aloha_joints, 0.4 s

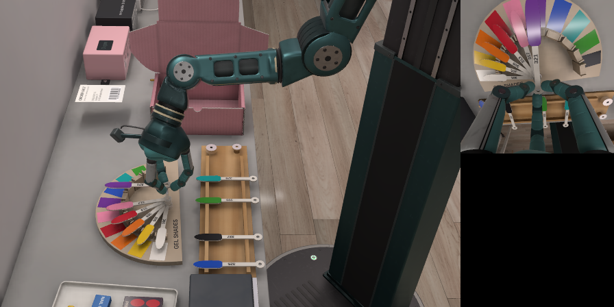R joints 32 11 75 35 -64 117, 446 -163 78, 0 0 -100, -93 -36 0, 13, tips 0 -14 153, 14 8 152, -13 7 153. Torso joints 839. Base. Camera 869 624 897, -46 -62 -64, -82 58 3
[0.562, 0.183, 1.308, 0.616, -1.113, 2.039, 0.09, 0.000, -0.014, 0.153, 0.014, 0.008, 0.152, -0.013, 0.007, 0.153, 0.839, 0.000, 0.000, 0.000]

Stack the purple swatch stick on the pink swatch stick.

[0.563, 0.182, 1.305, 0.618, -1.108, 2.034, 0.00, 0.000, -0.011, 0.151, 0.010, 0.006, 0.151, -0.009, 0.006, 0.151, 0.839, 0.000, 0.000, 0.000]
